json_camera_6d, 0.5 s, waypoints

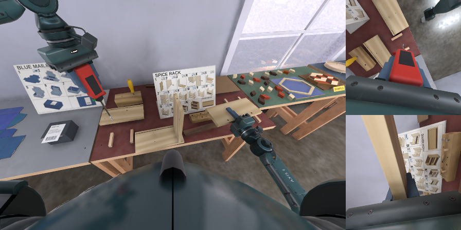R 281 -18 588, -34 -71 62, -1 66 75, 16. L -272 -100 381, 0 67 74, -49 65 -58, 42. Base. Head 0 49. Camera 1403, 0 -66 -75
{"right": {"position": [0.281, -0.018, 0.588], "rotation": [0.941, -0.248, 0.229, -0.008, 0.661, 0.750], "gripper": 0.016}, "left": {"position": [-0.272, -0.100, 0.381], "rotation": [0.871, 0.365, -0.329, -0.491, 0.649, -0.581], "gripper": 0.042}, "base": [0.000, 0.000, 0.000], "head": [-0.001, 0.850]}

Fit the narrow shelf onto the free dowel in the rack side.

{"right": {"position": [0.282, -0.019, 0.588], "rotation": [0.941, -0.250, 0.228, -0.007, 0.660, 0.751], "gripper": 0.000}, "left": {"position": [-0.272, -0.101, 0.380], "rotation": [0.871, 0.365, -0.329, -0.491, 0.649, -0.581], "gripper": 0.032}, "base": [-0.015, 0.061, -0.039], "head": [-0.001, 0.849]}
